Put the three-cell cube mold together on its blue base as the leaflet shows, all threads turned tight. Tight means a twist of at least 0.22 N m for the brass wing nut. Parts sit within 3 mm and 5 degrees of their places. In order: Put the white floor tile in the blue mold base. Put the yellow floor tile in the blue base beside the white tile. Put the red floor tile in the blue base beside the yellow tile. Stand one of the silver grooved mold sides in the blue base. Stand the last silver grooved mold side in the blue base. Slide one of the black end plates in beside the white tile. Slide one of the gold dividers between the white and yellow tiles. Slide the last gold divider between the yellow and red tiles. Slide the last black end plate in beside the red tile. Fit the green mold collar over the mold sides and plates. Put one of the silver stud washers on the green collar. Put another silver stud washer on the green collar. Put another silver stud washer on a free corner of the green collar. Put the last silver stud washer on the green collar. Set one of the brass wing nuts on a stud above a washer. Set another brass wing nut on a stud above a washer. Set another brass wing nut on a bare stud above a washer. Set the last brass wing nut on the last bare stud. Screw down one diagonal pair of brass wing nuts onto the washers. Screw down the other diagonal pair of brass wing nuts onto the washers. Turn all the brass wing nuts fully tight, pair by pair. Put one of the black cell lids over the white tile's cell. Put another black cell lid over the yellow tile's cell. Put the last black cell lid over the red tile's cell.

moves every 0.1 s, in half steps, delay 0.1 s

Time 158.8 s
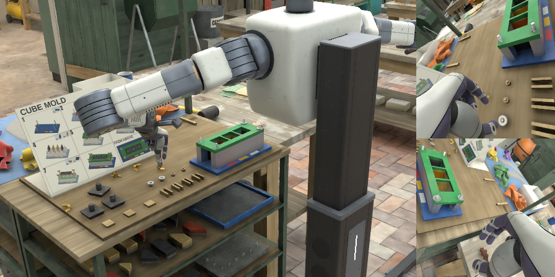C525 R562667720500600500400500510034t515522625i524571625m506572625r490540566l478539560e657613681 L448697634501600501481501402019t515477624i515430625m506457574r490460566l478461560e426616537

L500530500
L500510500
hold
hold
L500516500498500502500
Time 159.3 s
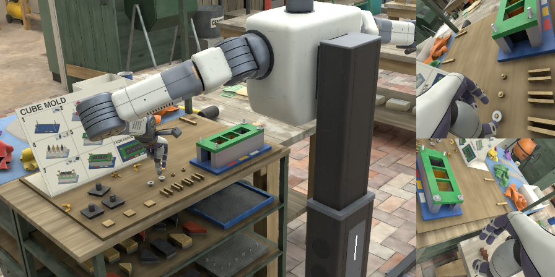C525 R562667720500600500400500509034t515522625i524571625m506572625r490540566l478539560e657613681 L448703634501600501481501402019t515477624i515430625m506457574r490460566l478461560e427619538

L500532500
L498542500
L498538500
L498524500
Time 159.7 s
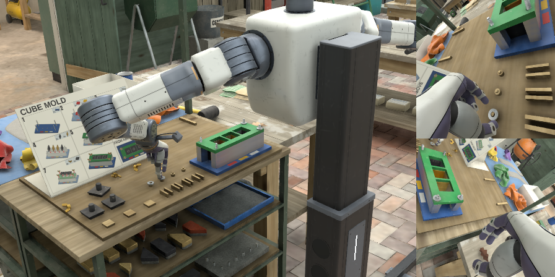C525 R562667720500600500400500509034t515522625i524571625m506572625r490540566l478539560e657613681 L448708634500600500481500402019t515477624i515430625m506457574r490460566l478461560e427621539

L502510500
hold
hold
hold
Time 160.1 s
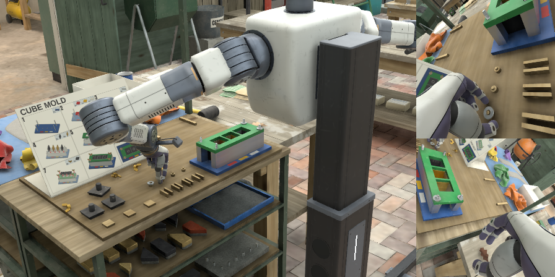C525 R562667720500600500400500509034t515522625i524571625m506572625r490540566l478539560e657613681 L448711634500600500481500402019t515477624i515430625m506457574r490460566l478461560e427623540

Lt500496500i500503500
L498500500
Lt500496500
Lt500496500i500503500
Lt500496500
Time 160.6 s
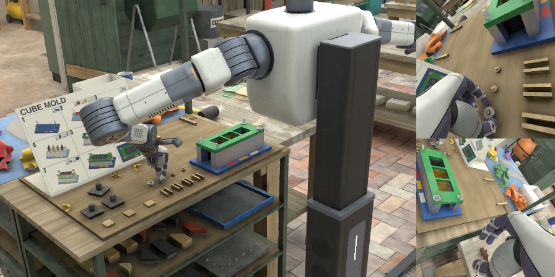C525 R562667720500600500400500509034t515522625i524571625m506572625r490540566l478539560e657613681 L448711634500600500481500402014t515473624i516432625m506457574r490460566l478461560e427623540

Lt500496500i500503500
Lt500501500i500503500
Li500503500
Li500503500
Li500503500
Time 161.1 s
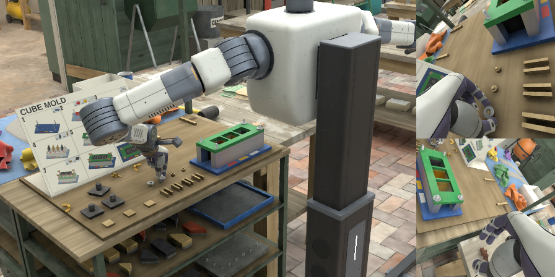C525 R562667720500600500400500509034t515522625i524571625m506572625r490540566l478539560e657613681 L447711634500600500481500402010t515472624i516436625m506457574r490460566l478461560e427623540

Li500504500
Li500504500
Lt500498500i500501500
Lt500493499i500504499m500500499r500500499l501500499
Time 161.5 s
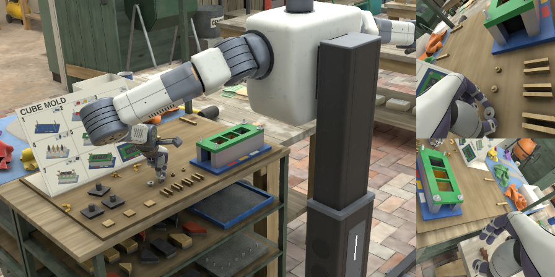C525 R562667720500600500400500509034t515522625i524571625m506572625r490540566l478539560e657613681 L447711634500600500481500402010t515473624i516439626m506457574r490460566l478461560e427623540

Lt501489497i501508497m500500497r500500497l501500497
Lt501488497i502510497
L500488500i502510496m500500497r500500497l501500497
L502468500t501489497i502511496m500500497r500500497l501499497
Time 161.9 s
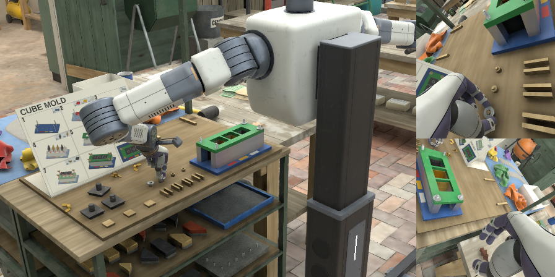C525 R562667720500600500400500509034t515522625i524571625m506572625r490540566l478539560e657613681 L448711634500600500481500402007t515470624i516440625m506457571r490460563l479461557e427623540

L509442507m500500497
L524416521t501488497m500500497r500500497l500500498
L544410539m500500497r500499497l500500498
L566426560e490500551
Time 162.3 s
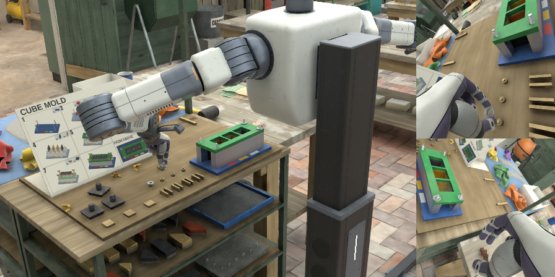C525 R562667720500600500400500509034t515522625i524571625m506572625r490540566l478539560e657613681 L450698636500600500481500402007t515470624i516440625m506456568r490460560l479460554e427619539

L584444574m500500497r500499498l500499498
L592456581
L592462581
L590464578m500499498r500499499l500499499
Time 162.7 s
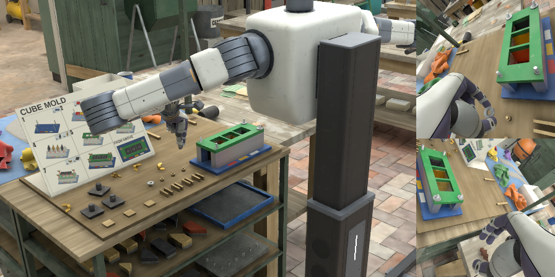C525 R562667721500600500400500509034t515522625i524571625m506572625r490540566l478539560e657612681 L467687651500600500481500402007t515470624i516440625m507456565r490459557l479460552e425622552

L575478565e514522594
L549502544
L524518521r499499499
L507514507
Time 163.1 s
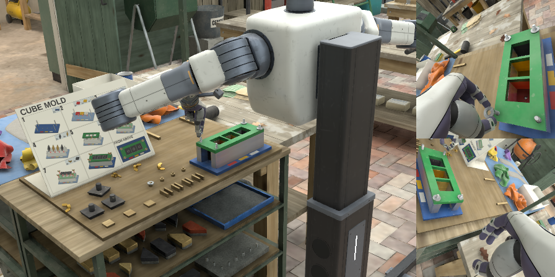C525 R562668721500600500400500509034t515522625i524571625m506572625r490540566l478539560e657612681 L480684662500600499481499402008t515470624i516440625m507455563r490458557l478459551e428627570

hold
hold
hold
hold
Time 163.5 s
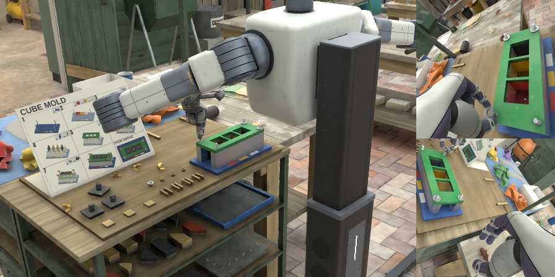C525 R562667720500600500400500509034t515522625i524571625m506572625r490540566l478539560e657612681 L480686663500600500481500402008t515470624i516440625m507455563r490458556l478459551e429628571

L498502500500500498500
L498502500502500496500
L498506500
L500508500
